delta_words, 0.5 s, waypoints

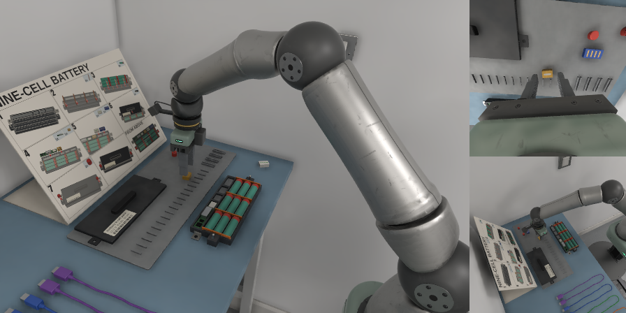R -86 535 772, 0 100 0, 21 0 98, 40. Camera 1379, 4 54 84, 100 -8 0

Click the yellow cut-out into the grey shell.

R down 20
